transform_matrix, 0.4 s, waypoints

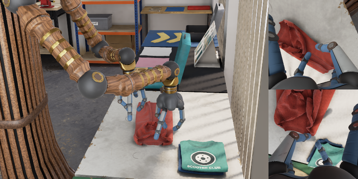R 663 -85 88, 0 -1 -100, 92 -38 0, 28, tips 0 -24 179, 146 0 158, 0 24 179, -146 0 158. L 473 46 112, 9 0 -100, -100 -2 -9, 28, tips 0 24 179, 146 0 158, 0 -24 179, -140 0 163. Base. Camera 717 -1583 911, -13 91 -39, 99 13 -3
right matrix: 0.380 0.925 -0.002 0.663 0.925 -0.380 -0.005 -0.085 -0.005 0.000 -1.000 0.088; gripper: 0.028; thumb: 0.000 -0.024 0.179; index: 0.146 0.000 0.158; middle: 0.000 0.024 0.179; ring: -0.146 0.000 0.158
left matrix: 0.023 -0.996 0.086 0.473 -1.000 -0.023 0.000 0.046 0.002 -0.086 -0.996 0.112; gripper: 0.028; thumb: 0.000 0.024 0.179; index: 0.146 0.000 0.158; middle: 0.000 -0.024 0.179; ring: -0.140 0.000 0.163
base: 0.000 0.000 0.000

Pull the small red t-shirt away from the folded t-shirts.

right matrix: 0.357 0.934 0.002 0.664 0.934 -0.357 0.001 -0.085 0.001 0.002 -1.000 0.085
left matrix: 0.214 -0.972 0.092 0.479 -0.977 -0.216 -0.001 -0.031 0.021 -0.090 -0.996 0.098; thumb: 0.000 0.024 0.178; middle: 0.000 -0.024 0.178; ring: -0.146 0.000 0.157
